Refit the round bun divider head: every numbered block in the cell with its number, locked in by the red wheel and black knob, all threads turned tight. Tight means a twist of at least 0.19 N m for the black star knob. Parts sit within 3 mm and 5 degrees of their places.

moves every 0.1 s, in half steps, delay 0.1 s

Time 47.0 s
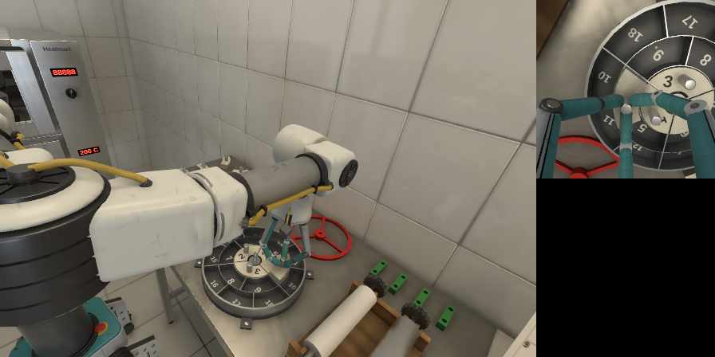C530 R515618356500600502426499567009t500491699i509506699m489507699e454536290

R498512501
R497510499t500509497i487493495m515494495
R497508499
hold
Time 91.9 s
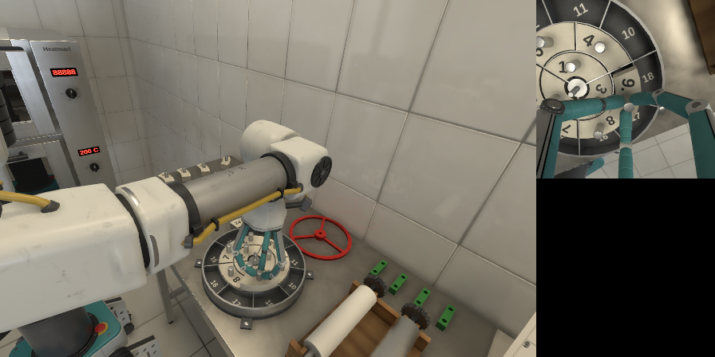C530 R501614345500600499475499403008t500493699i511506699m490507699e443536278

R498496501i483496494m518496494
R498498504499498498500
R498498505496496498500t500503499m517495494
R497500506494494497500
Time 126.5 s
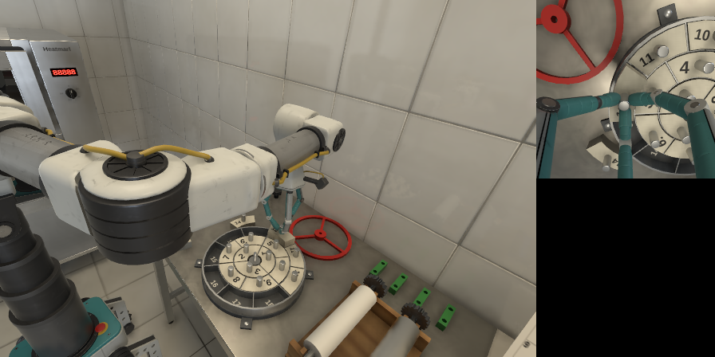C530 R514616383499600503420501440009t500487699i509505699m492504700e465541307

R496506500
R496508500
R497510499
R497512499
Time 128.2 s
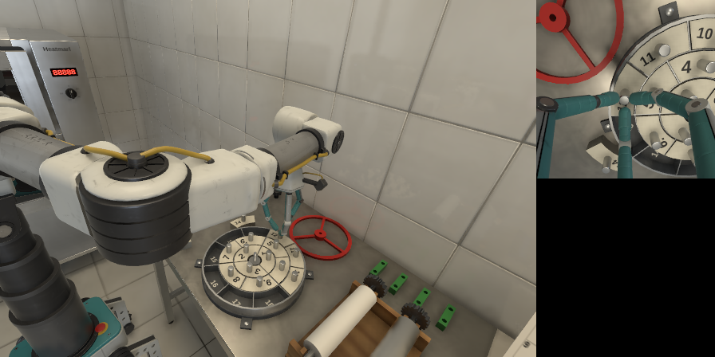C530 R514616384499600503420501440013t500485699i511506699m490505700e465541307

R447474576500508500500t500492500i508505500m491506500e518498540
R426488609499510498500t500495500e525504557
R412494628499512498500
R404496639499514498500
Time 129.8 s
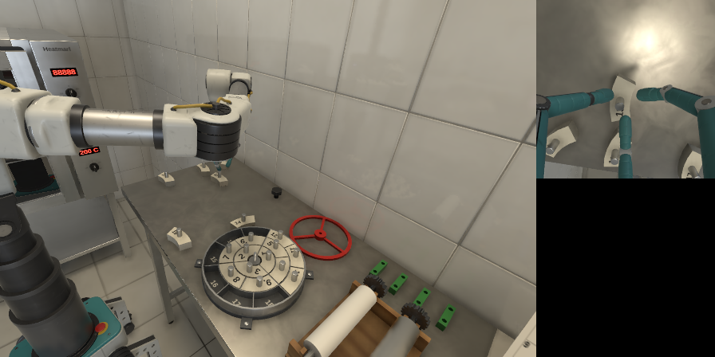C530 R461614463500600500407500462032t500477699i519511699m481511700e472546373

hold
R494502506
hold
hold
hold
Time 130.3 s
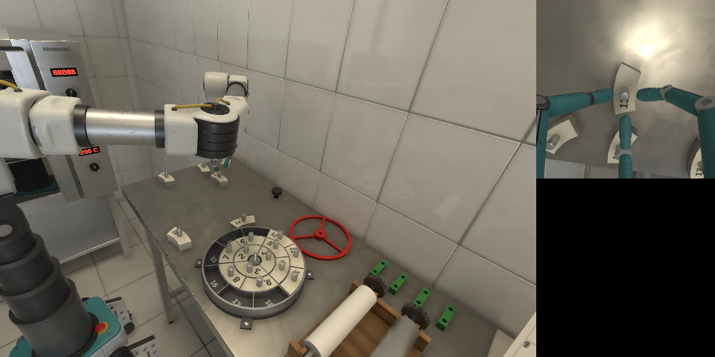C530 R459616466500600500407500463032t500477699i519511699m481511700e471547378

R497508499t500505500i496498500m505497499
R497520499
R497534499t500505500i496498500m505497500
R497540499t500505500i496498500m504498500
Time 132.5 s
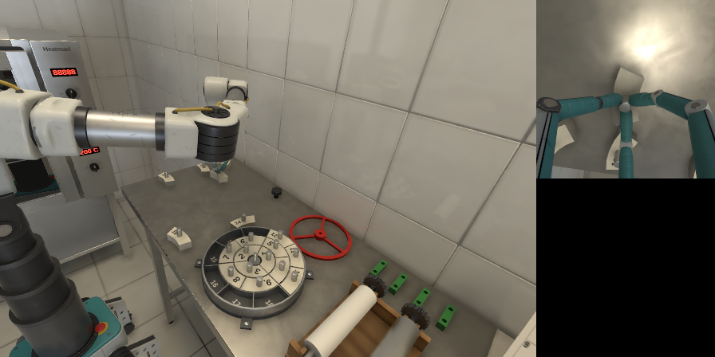C530 R460617466500600500407500463009t500488699i509506699m491506699e471548377

R537428419500476500500i487493495m513492495
R552456388500468500500
R562480366500462500500
R570492355500458500500
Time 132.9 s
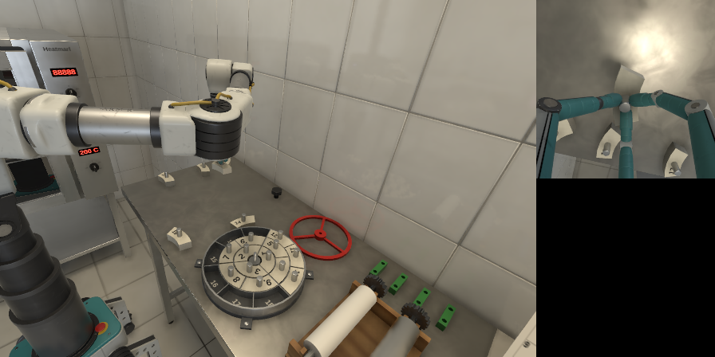C530 R465605455500600500412500453009t500489699i509506699m491506699e474543367

R570496352498456501500
R569496351497456499500
R569496351497456499500e484486358
R569496351499456498500
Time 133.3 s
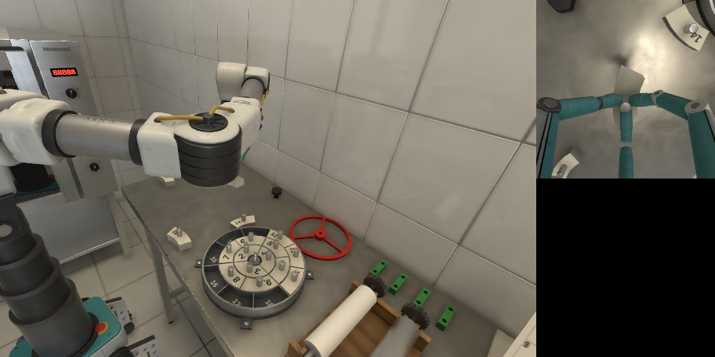C530 R477604431500600500425500434009t500489699i509506699m491506699e475542343

R569496351500456500500
R569496353498458501500
R564500365498460501500
R554504384497466499500
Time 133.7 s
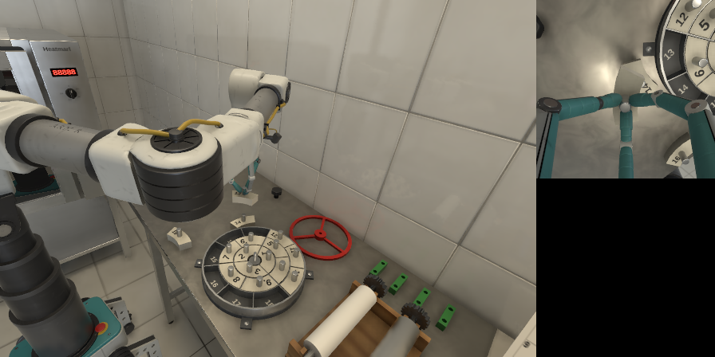C530 R489604407500600500444500417009t500489699i509506699m491506699e470540320

R539516414499474498500
R524534445499484498500
R511546471
R503546489
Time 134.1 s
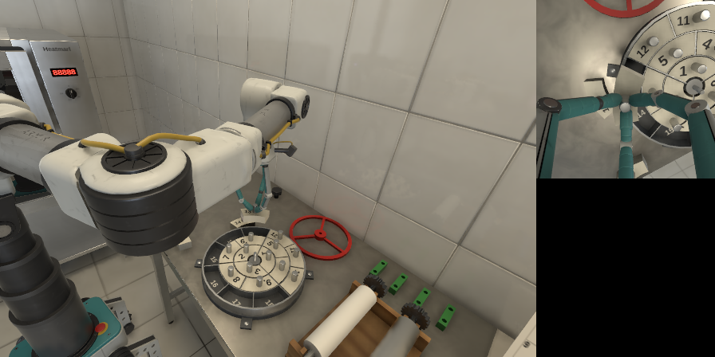C530 R496607391500600500458500409009t500489699i509506699m491506699e465539308

R498534497
hold
hold
hold
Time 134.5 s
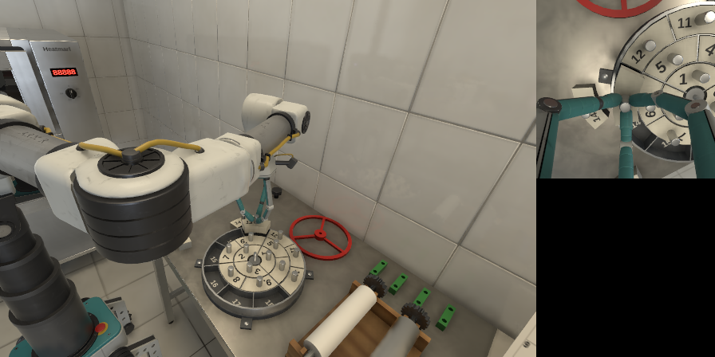C530 R497613389500600500459500409009t500489699i509506699m491506699e465540307

hold
hold
R498500501501498502500
R498504501m514493495
R498508501501496502500
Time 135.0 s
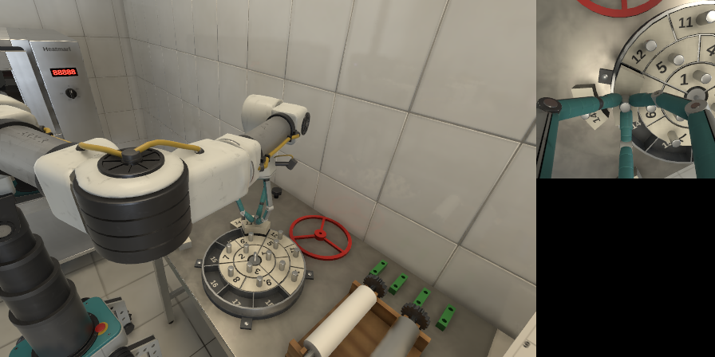C530 R497614389500600500459500409009t500489699i509506699m491506699e465540307

R497508499
R497506499
R497506499502500499500
R497504499
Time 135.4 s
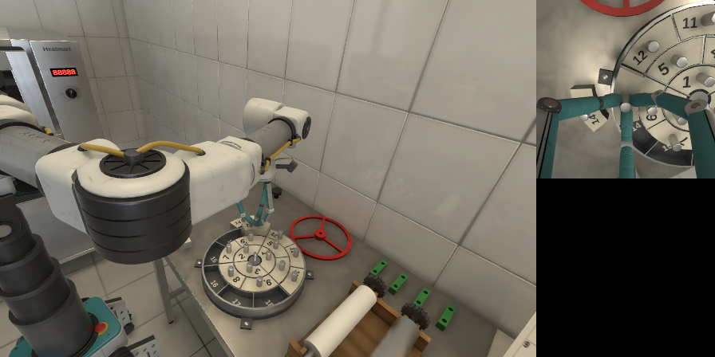C530 R497616389499600500461500408009t500489699i509506699m492506699e465541307

R497504499
R496506500
R497510502
R497512502
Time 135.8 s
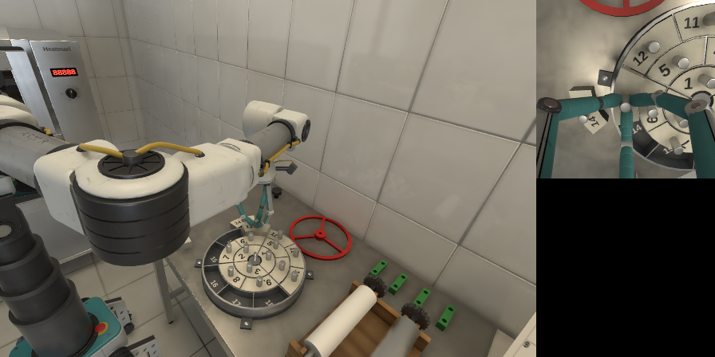C530 R497617389499600501460500408009t500489699i509506699m491506700e464541306

R497512499
R497512499
R497510499
R497510499
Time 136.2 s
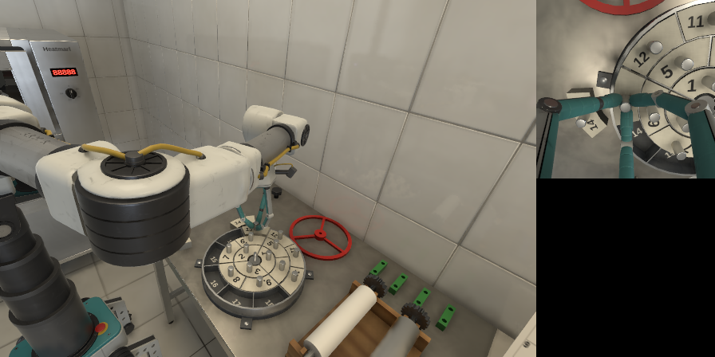C530 R498620389499600501460500408009t500489699i509506699m491507700e465541306

R496508500
hold
hold
hold
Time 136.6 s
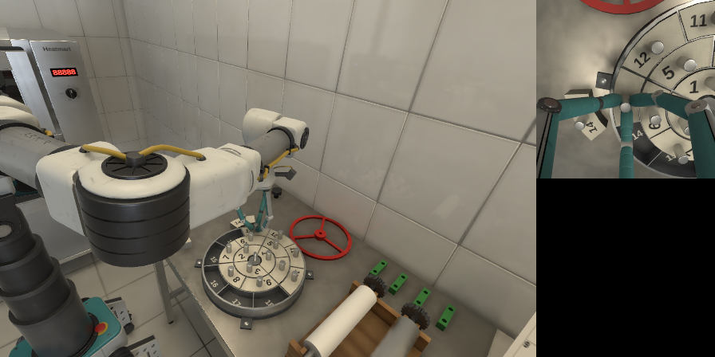C530 R497621390500600501460501408009t500489699i509506699m492507699e465541306

R498498501t500508497i489494496m511493495
R498494501t500503499i495498498m505497498
R498480501t500499500i501500500m499500500
R497462502t500499500i501500500m499500500
R489446509500494500500t500498500i501501500m499501500
R480442521500486500500t500498500i502501500m499501500
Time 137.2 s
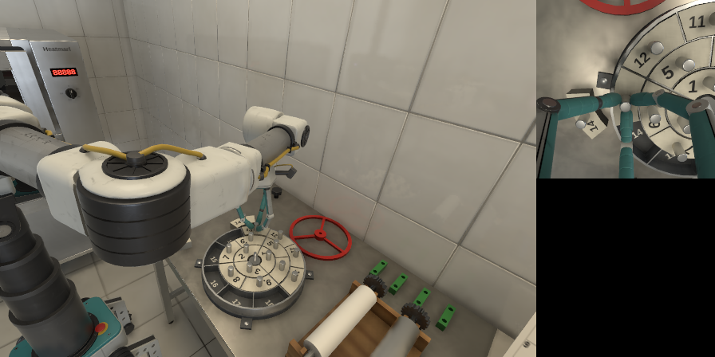C530 R498619390499600501460500408012t500487699i510507699m490507700e465541307

R462462547500472500500t500496500i504502500m495503500
R449486568499460498500t500492500i508504500m491504500
R448508571499460498500
R455520558499466498500e517508543
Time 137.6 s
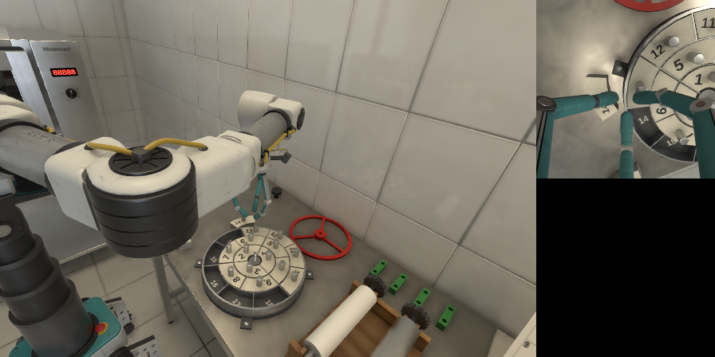C530 R493613396500600501472501404023t500482699i515509699m485510700e466541310

R471518535e510504526
R484510516500490500500e504500511
hold
hold
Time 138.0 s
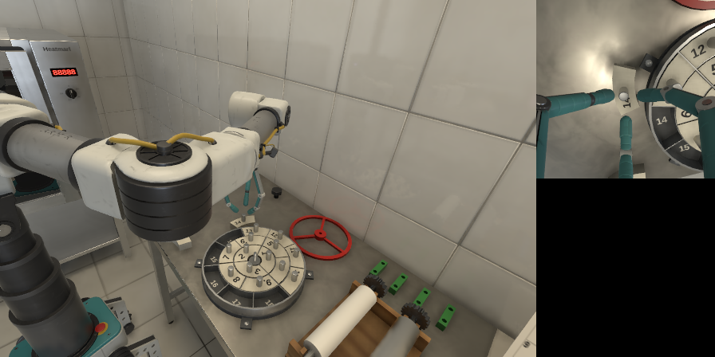C530 R488616403500600500486500401032t500478699i519512699m481512700e469542316

hold
hold
R497508499t500504501i497497501m505497500
R497520499
R497534499t500505500i496497500m505497500
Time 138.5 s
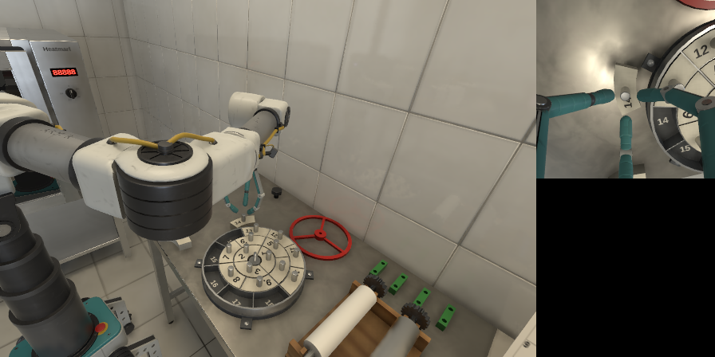C530 R488616403500600500487500401029t500479699i518511699m482511700e469542316

R497540499t500506500i495497500m505497500
R498536501t500506500i495497500m505497500
R497526499t500506500i495497500m505497500
Rt500501500i495497500m505497500
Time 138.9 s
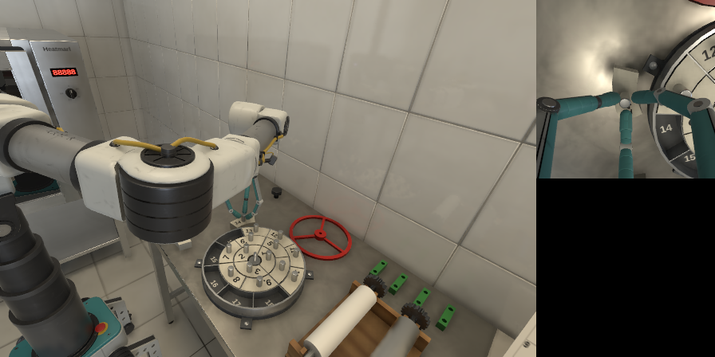C530 R488622403500600500487500401014t500487700i512507700m489507700e469543316

Rt500502499i498499499m502498499
R497500499t500506498i493496497m507496497
Rt500511496i488494495m512493495
Rt500513496i485492494m514492494
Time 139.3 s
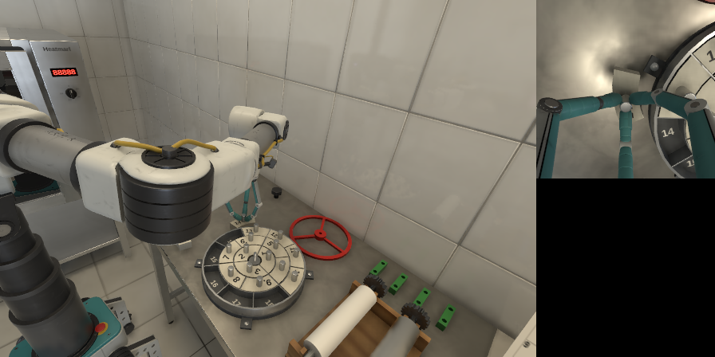C530 R488624403500600500487500401010t500489700i510505700m491506700e469544316

Rt500512496m514492494
Rt500511496
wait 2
R497480499
R497458499
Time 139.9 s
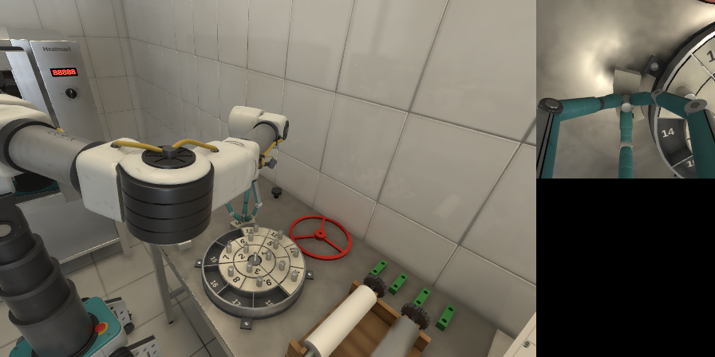C530 R488624403500600500487500401009t500490699i510506700m491506699e469544316

R494422494502498499500
R488398484500494500500
R479398454500486500500
R470416427500478500500
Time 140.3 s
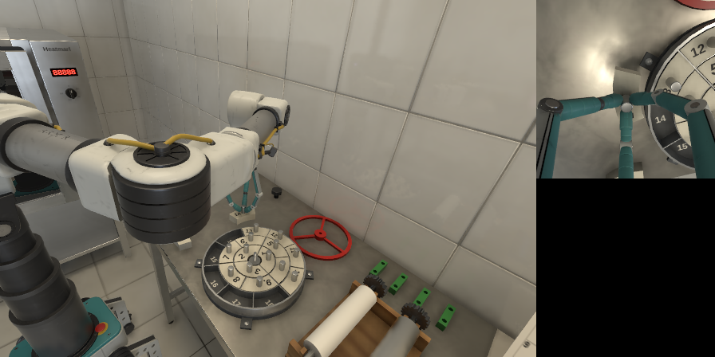C530 R487613402500600501489501401009t500490699i510506700m491506700e468542315

R461450407500472500500
R459480404500470500500
R468516426498476501500
R479540455498484501500
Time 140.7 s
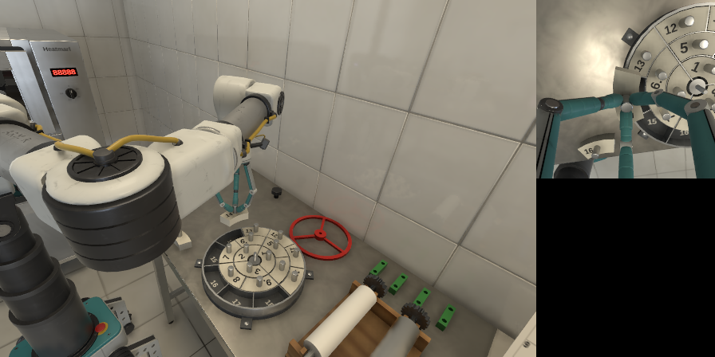C530 R482605388500600501504501400009t500490699i510506700m491506699e462538302

R490550478
R495544491
R495526496
R495512498
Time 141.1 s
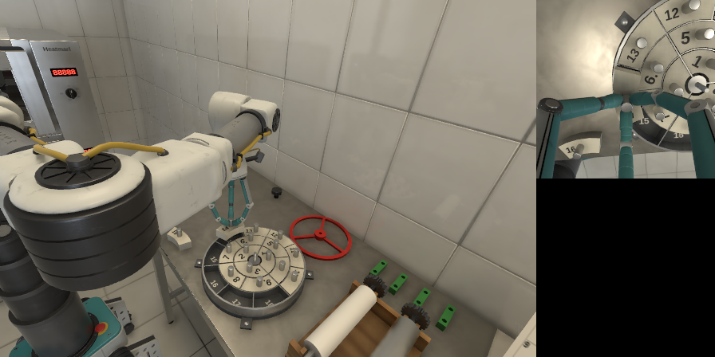C530 R480613383500600500509500400009t500490699i510506700m491506700e459538297

hold
hold
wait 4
R498496501t500510497i485491494m515492494
hold
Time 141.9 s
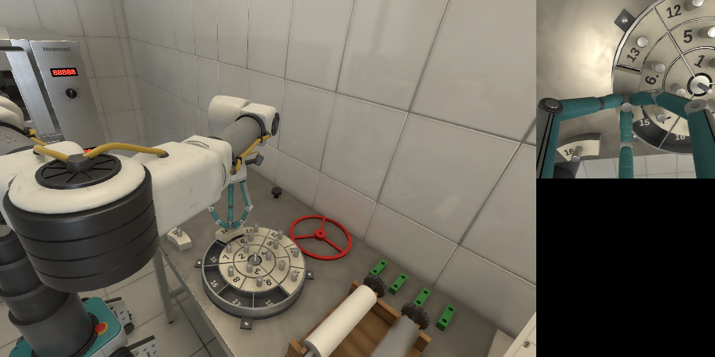C530 R480614383500600500509500400009t500490699i510506700m491506700e459538297

hold
hold
hold
R496500500499502498500
R496502500501504497500
